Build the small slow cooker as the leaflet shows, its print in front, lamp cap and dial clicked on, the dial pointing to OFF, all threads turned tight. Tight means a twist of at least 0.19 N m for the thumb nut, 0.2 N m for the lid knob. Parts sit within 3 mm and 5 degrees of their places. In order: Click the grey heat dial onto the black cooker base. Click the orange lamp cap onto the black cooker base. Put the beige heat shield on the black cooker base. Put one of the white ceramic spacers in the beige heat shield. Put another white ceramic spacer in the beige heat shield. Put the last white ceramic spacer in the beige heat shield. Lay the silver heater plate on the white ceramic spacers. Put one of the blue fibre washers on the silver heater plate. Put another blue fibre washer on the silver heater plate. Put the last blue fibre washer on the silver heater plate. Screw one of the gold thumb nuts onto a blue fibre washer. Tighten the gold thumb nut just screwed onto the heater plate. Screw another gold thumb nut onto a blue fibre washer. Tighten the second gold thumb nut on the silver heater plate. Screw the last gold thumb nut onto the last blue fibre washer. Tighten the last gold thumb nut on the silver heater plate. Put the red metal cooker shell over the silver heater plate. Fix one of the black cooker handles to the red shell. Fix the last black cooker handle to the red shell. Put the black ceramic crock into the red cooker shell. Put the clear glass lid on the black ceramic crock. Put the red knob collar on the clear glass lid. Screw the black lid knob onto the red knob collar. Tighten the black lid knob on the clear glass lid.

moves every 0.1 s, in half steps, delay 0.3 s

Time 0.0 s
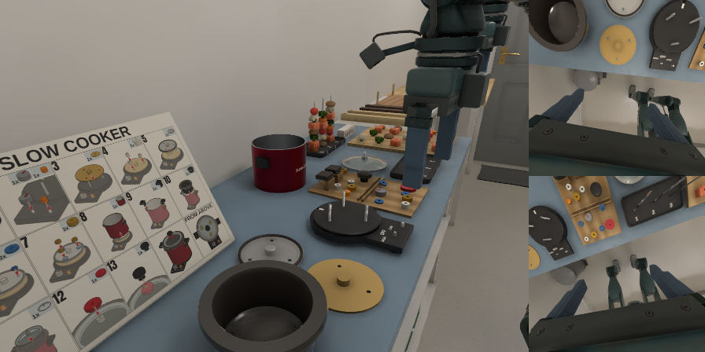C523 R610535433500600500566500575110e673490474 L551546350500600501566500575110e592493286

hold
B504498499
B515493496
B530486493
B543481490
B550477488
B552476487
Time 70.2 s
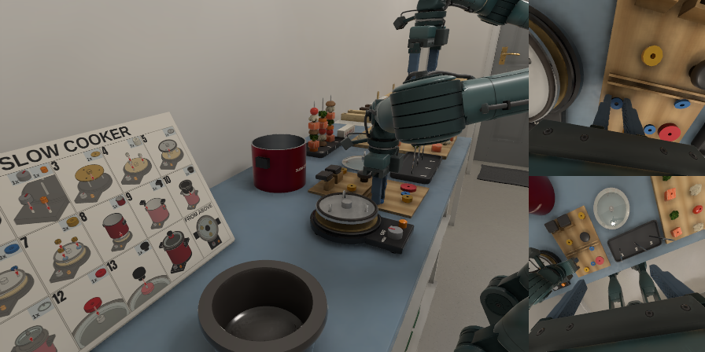C523 R600535472500600500570500571110e664491509 L566598434500600500560500580020e553527360

L448460417500496500500
L443474413
L446480413499498498500
L458486432499498498500
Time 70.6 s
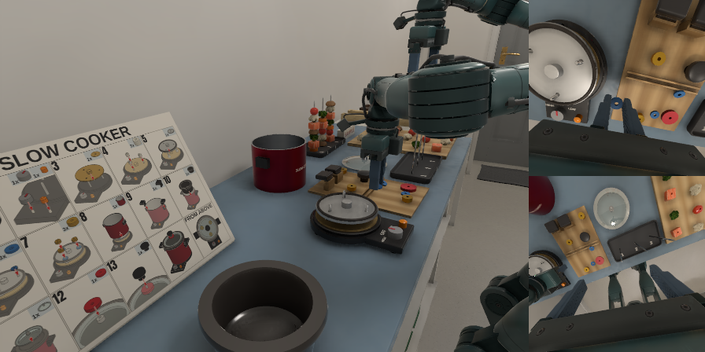C523 R600535472500600500570500571110e664491509 L559585423500600500559500581020e557522345

L472492454
L486496478
hold
hold
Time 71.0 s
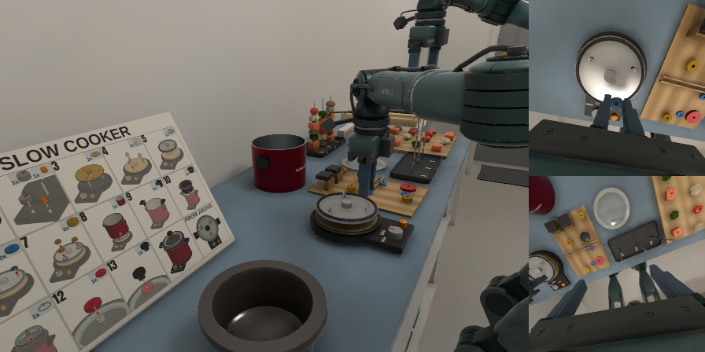C523 R600535472500600500570500571110e664491509 L549581407500600500558500582020e563521332

hold
L503508498
L507516493501500502500
L507522493
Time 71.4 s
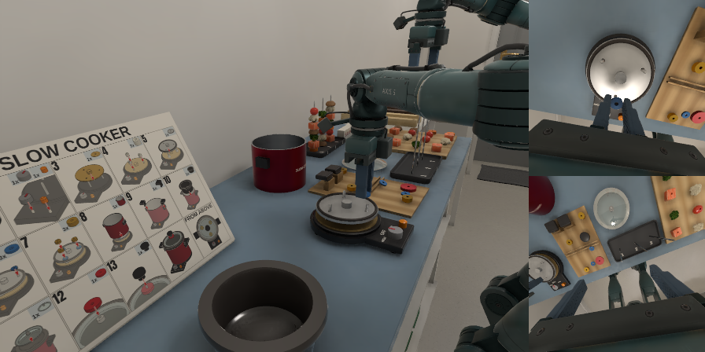C523 R600535472500600500570500571110e664491509 L547581405500600500558500582020e563521331

L504522495
L500522500
L500520500
L500520500
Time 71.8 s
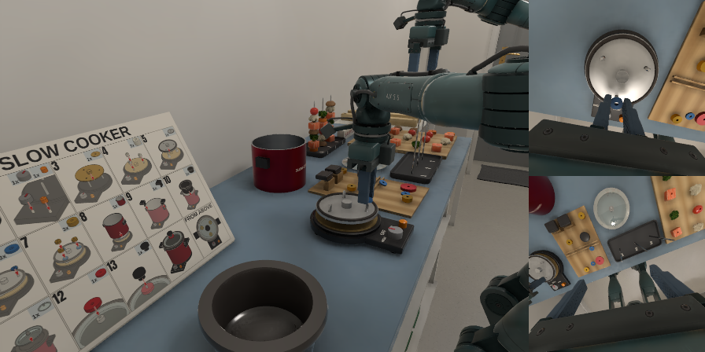C523 R600535472500600500570500571110e664491509 L549585404499600500558500582020e564521330

L500522500
L500516500
hold
hold
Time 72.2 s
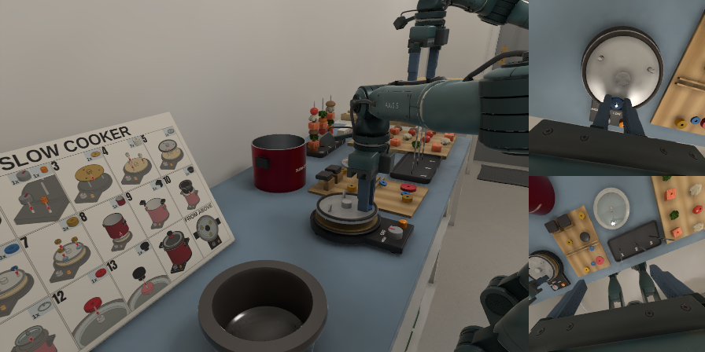C523 R600535472500600500570500571110e664491509 L548589404500600500558500582020e564522331

L500500500500500500510
L500500500500500500509
hold
hold
hold
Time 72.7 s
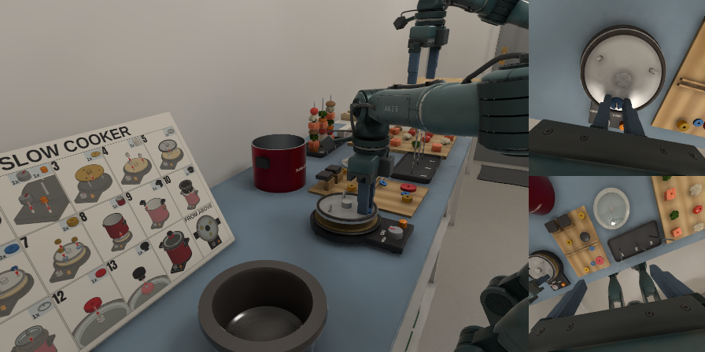C523 R600535472500600500570500571110e664491509 L548590404500600500558500582026e564522331

hold
R509500511 L500480500
R522500524 L503462505500502500500e497486499
R541500540 L526456529500518500500
R554500553 L552464554500538500500
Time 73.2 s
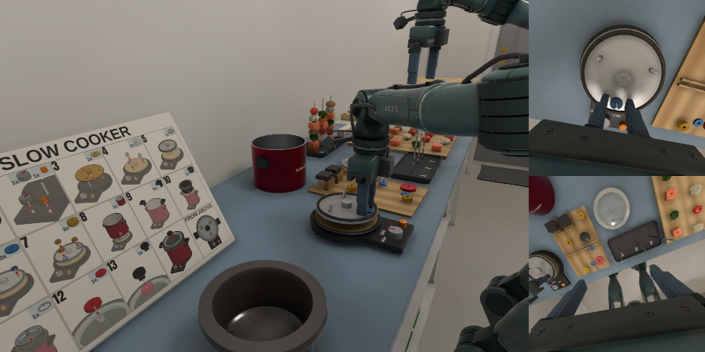C523 R600535473500600500570500571110e665491510 L548588404500600500558500582029e564522331

R559500562 L569480570500550500500
R557500558 L576494577500556500500
R544500543 L580502579499558498500
R529500529 L578502580499558498500e468502597
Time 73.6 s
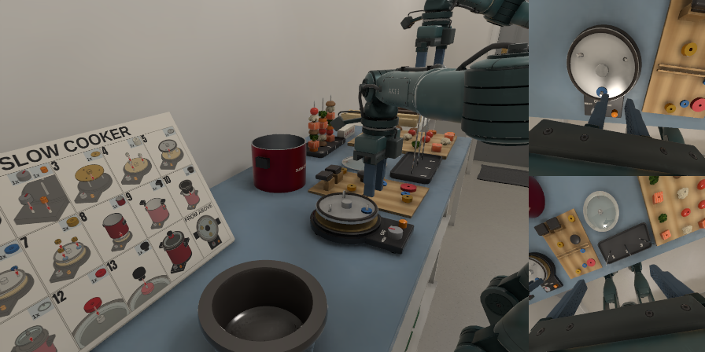C523 R610535483499600500570501571110e676492518 L558581413499600501575500567029e560521338

R513500513 L576508580500562500500e474500603
L573518576500564500500
R500502500 L565542567500552500500
L553560552500534500500
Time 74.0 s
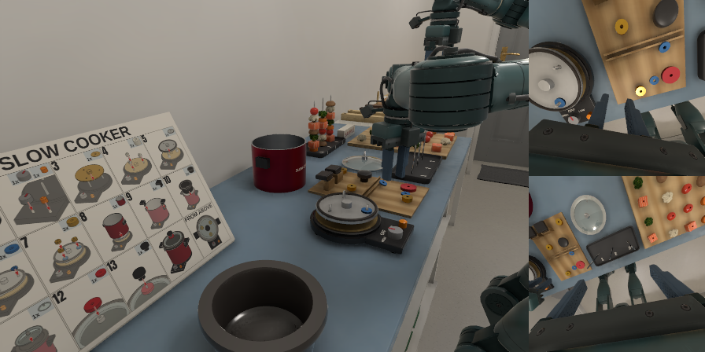C523 R617535490499600500570501571110e684494522 L575582430500600500596500529029e553521358

R500500500 L531560530500516500500
L513548513
L502526503
hold
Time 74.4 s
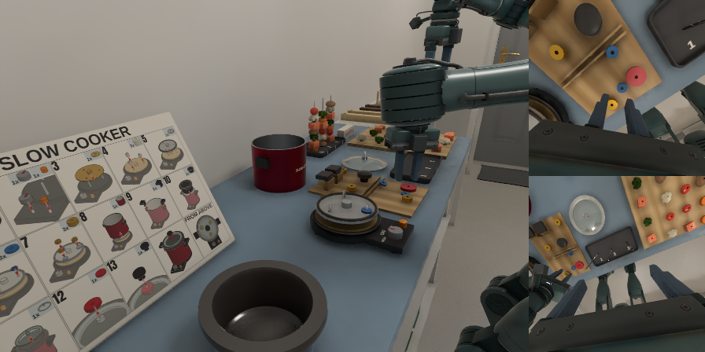C523 R617535490500600500570500571110e684494522 L586592441499600500600501501029e553527375

L500500500
hold
L500502500
L502510499
L502518499
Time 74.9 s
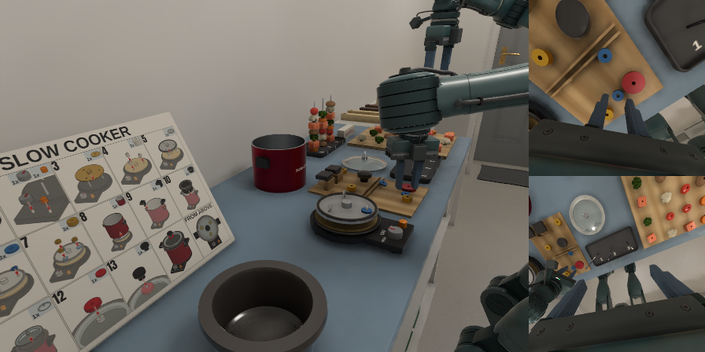C523 R617535490500600500570500571110e684494522 L587596442500600500600500501029e553529375

L502522499
L502520499
L502512499
L500504500
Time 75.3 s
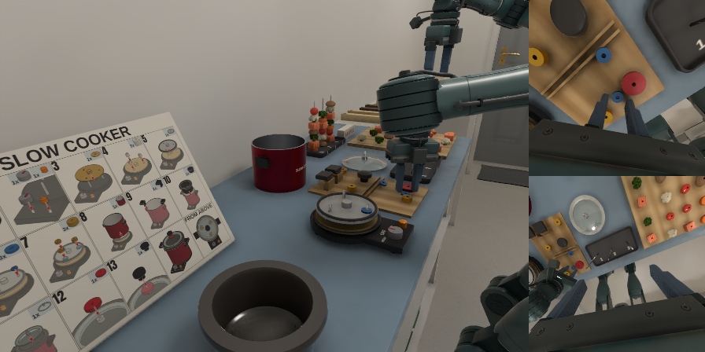C523 R617535490500600500570500571110e684494522 L587599442500600500600500501029e553531375

hold
L500500500500500500471
hold
hold
hold
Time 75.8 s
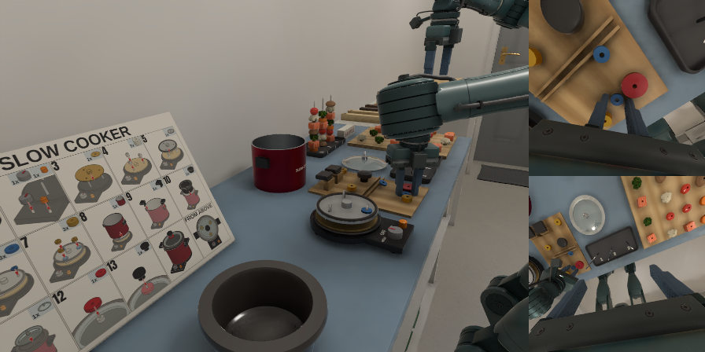C523 R617535490500600500570500571110e684494522 L587600441500600500600500501029e553531375

hold
hold
L497480499
L488460496e496474491
L460450483502502499500
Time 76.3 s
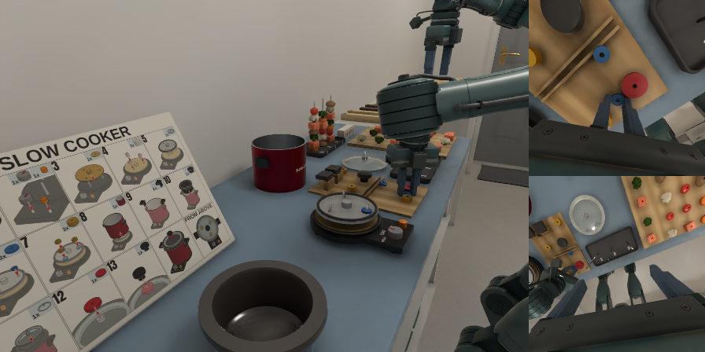C523 R617535490500600500570500571110e684494522 L587600441500600500600500501021e553531375

L429454468499504498500
L409462459499506498500
L403470458500506500500
L402474456500506500500
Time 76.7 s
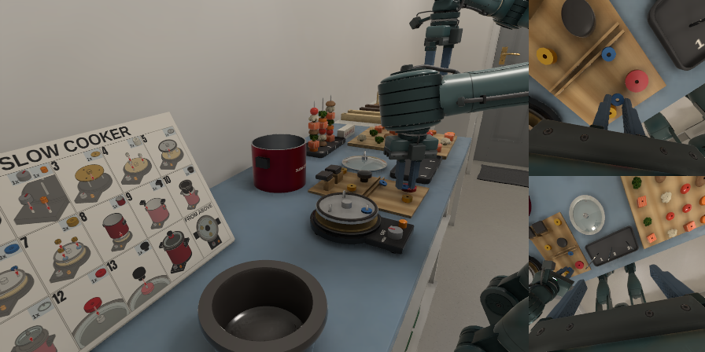C523 R617535490500600500570500571110e684494522 L581592439500600501600500500021e552526368

L401474454500506500500
L402474456500506500500
L406474458500506500500e509484463
L427480469500506500500e506484477
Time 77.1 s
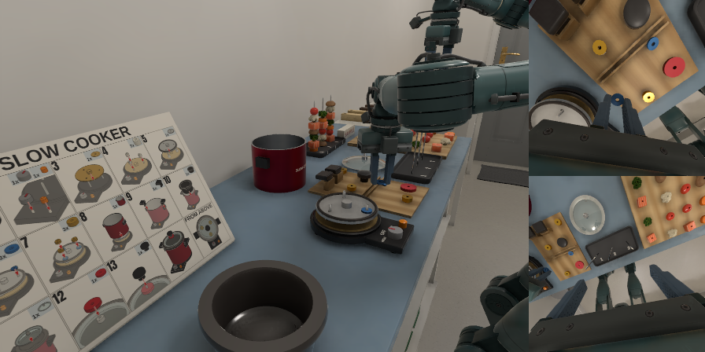C523 R617535490499600500570500571110e684494522 L561586430500600500600500496021e554522354

L450488478
L476496489
hold
L500500500
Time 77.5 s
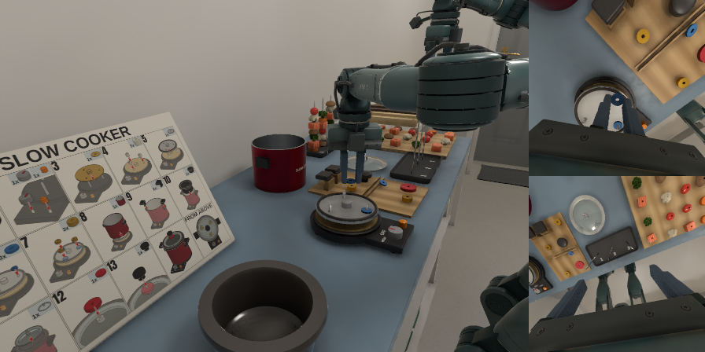C523 R617534490499600500570500571110e684493522 L543581422501600500600499491021e556520348

hold
hold
L501508494501500502500
L503516491
L503522491
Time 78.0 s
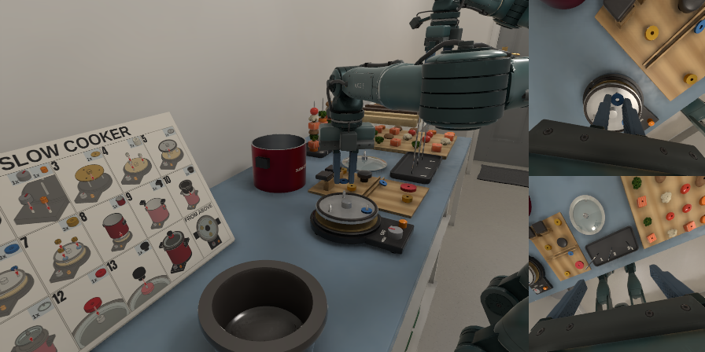C523 R617535490500600500570500571110e684494522 L541581421500600500600500491021e556520348

L499522496
L499520498
L500520500
L500522500
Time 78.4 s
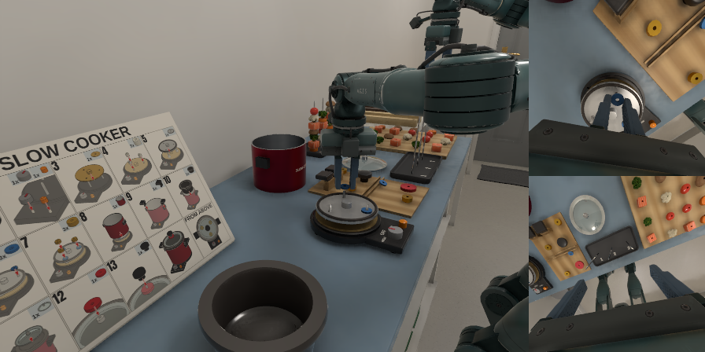C523 R617535490500600500570500571110e684494522 L541585420500600501600501491021e557521346

L500522500
L500514500
hold
hold
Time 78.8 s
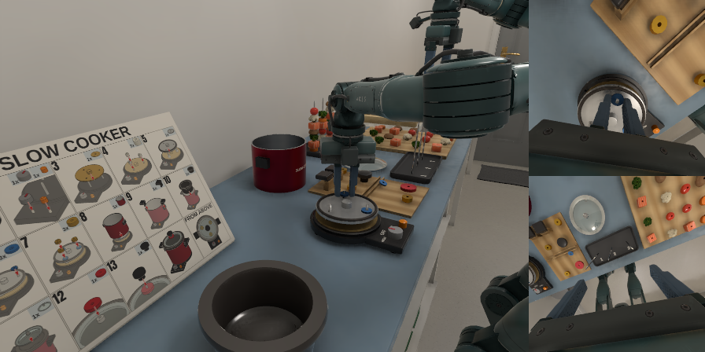C523 R617535490500600500570500571110e684493522 L541590420500600501600500491021e556522346

L500502500500500500510
L500502500500500500508
hold
hold
hold
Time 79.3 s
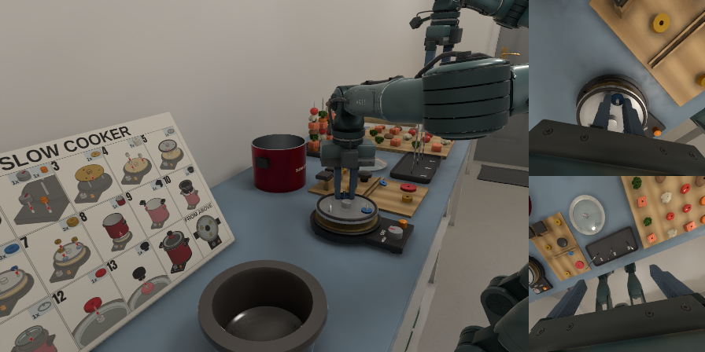C523 R617535490500600500570500571110e684493522 L541590420499600501600501491029e556523346

hold
L500480500
L503460505501498502500
L523450528508484502500
L548456552516468502500
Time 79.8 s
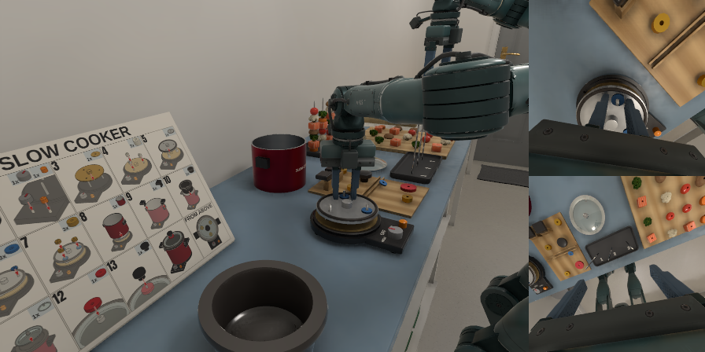C523 R617535490500600500570500571110e684494522 L541589420500600501600500491029e556522346

L566472572519454504500
L573490583523448506500e488498536
L574500585523446509500
L574502585524444511500
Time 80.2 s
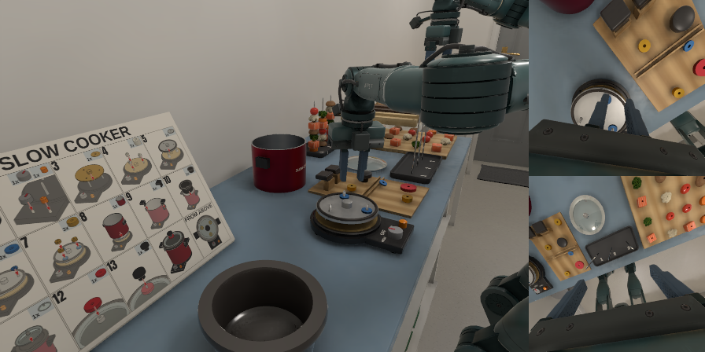C523 R617535490500600500570500571110e684493522 L552580431495599511598503517029e556521349

L571510583524440515500
L567520578524438518500
L559540569520450516500e500528610
L549558554512468511500
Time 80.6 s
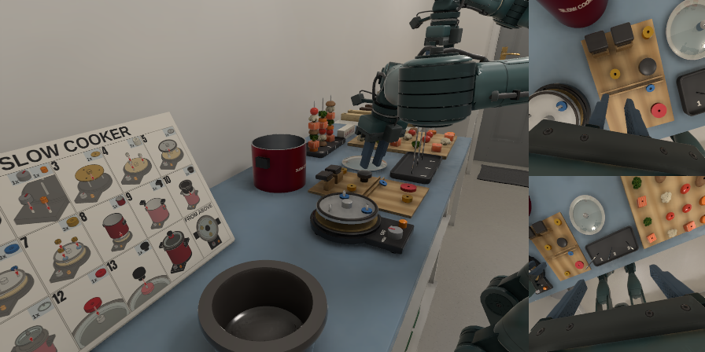C523 R617535490500600500570500571110e684494522 L566580447482596522586504551029e553523363

L530558531506484506500
L513548513
L501528502
L500510500
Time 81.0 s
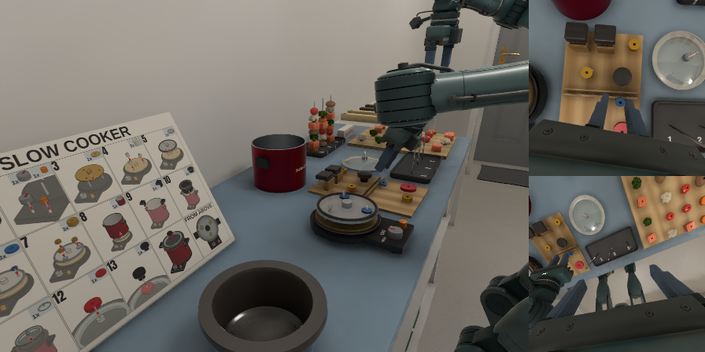C523 R617535490500600500570500571110e684494522 L577591459468591525569505572029e553530382

hold
hold
hold
L502510499
L502520499
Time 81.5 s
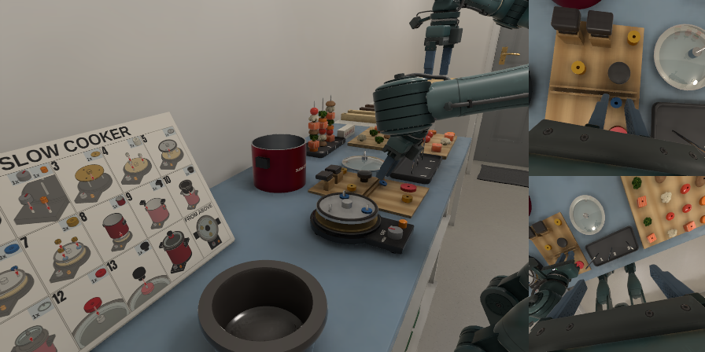C523 R617535490500600500570500571110e684494522 L577594459468591525569504572029e554532383

L502524499
L500520500
hold
L500504500
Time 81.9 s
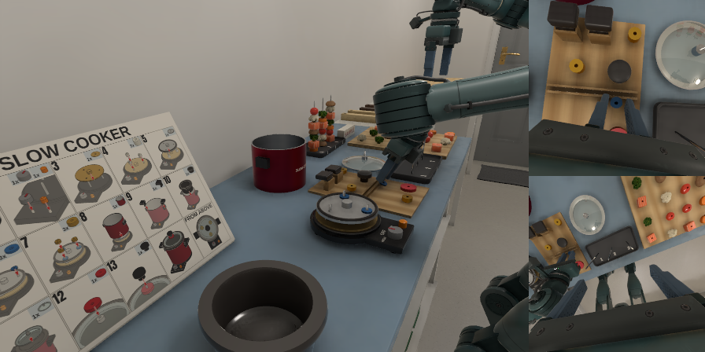C523 R617535490500600500570500571110e684494522 L577597459468591525569504572029e554533383

hold
L500500500500500500471
hold
hold
hold
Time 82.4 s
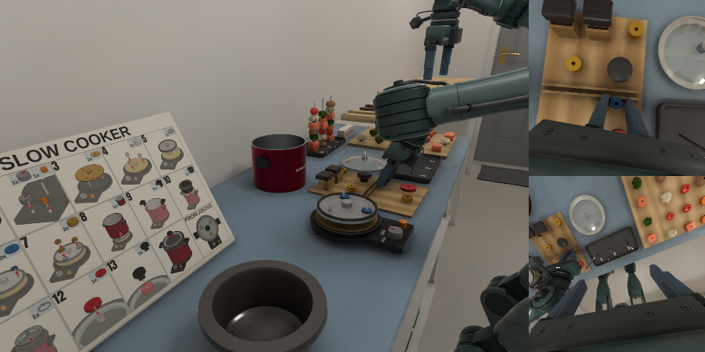C523 R617535490500600500570500571110e684494522 L577599459468591525569504572028e554534383

hold
hold
L500482500
L498462497
L487440484
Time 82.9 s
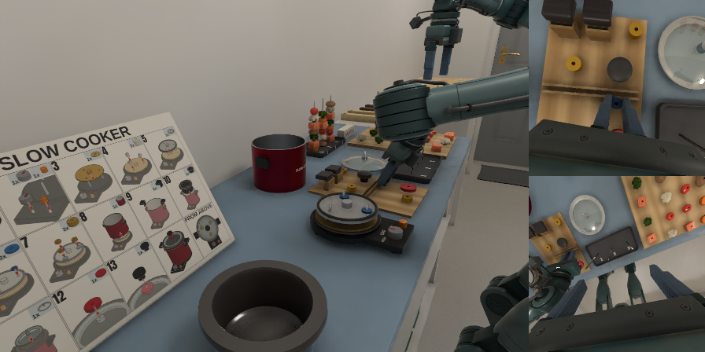C523 R617535490500600500570500571110e684494522 L577599459468591525569504572019e554534383

L473432470499506498500e490456452
L465444461493536493500
L463464455488566489500
L460480445485580488500
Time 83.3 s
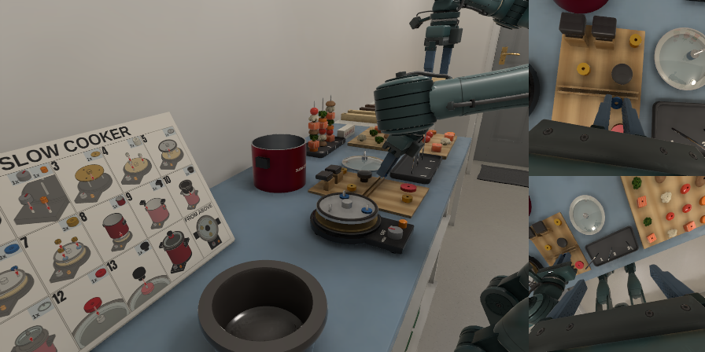C523 R617535490500600500570500571110e684494522 L574588456469591526570504571019e553528377

L451488436485582491500
L444494429483582492500
L439496425482584495500
L437498422482584498500
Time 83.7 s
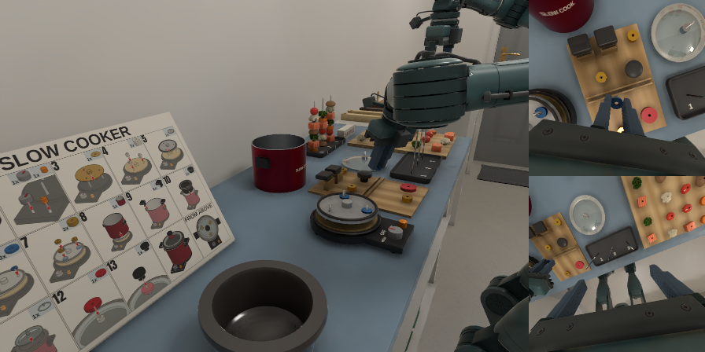C523 R617535490499600500570500571110e684494522 L564582442492596527598503519019e554522356

L436498420482584502500
L433498419483586504500
L430498419483586506500
L432498420485584510500e508490476
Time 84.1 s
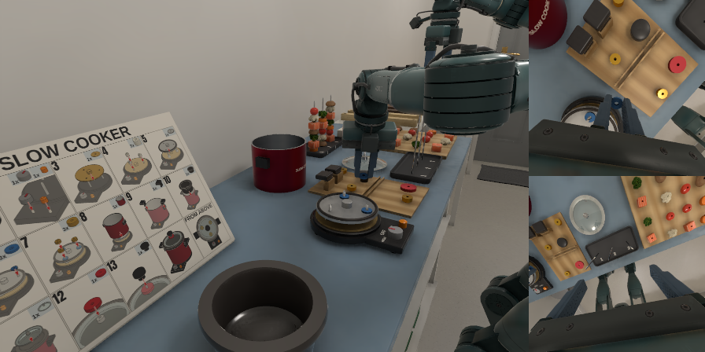C523 R617535490500600500570500571110e684494522 L552582428504599517594502466019e557521344

L435496425488578510500
L449496443490560511500
L465500461494540509500
L484500482498522504500
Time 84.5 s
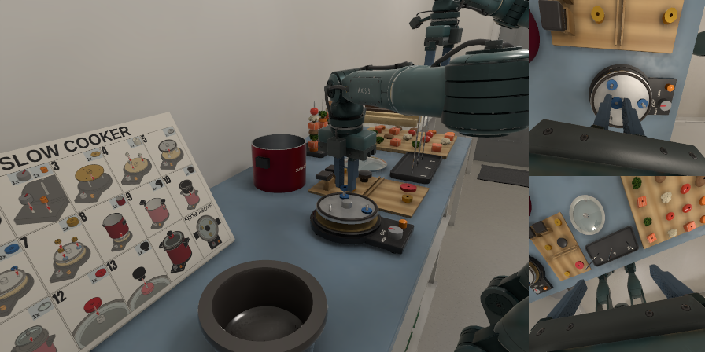C523 R617535490499600500570500571110e684493522 L536581410503600502554500416019e560519338

L494500494498508501500
hold
hold
L496508498499500503500
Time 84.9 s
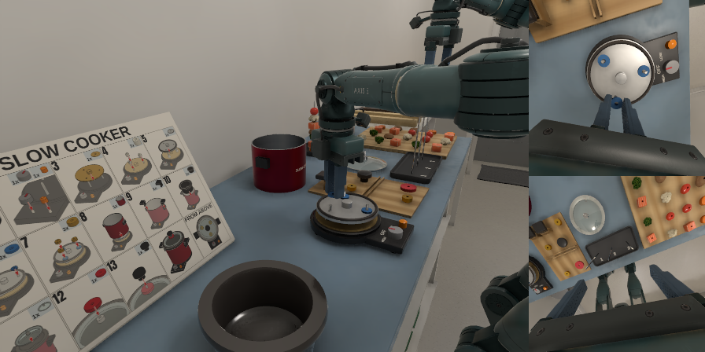C523 R617535490500600500570500571110e684493522 L532581406500600500542500409019e561519336

L492518495501500504500
L492522495
L496522498
L500520500
